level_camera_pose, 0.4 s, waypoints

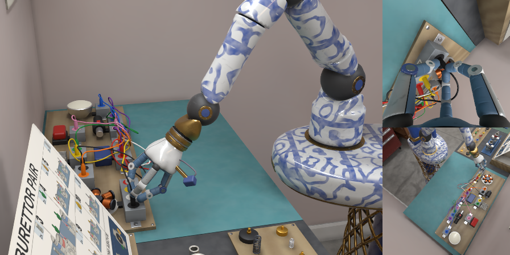R -129 578 930, -63 75 -19, -70 -65 -29, 11, tips 0 -23 147, 8 3 140, -8 4 141. Base. Camera 1476, 0 41 91, 100 -1 0
R468645482437575481430435471011t500500500i500500500m500500500 B500500500

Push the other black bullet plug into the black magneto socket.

R469644483437576481430435471009t500505498i501502503m499501502
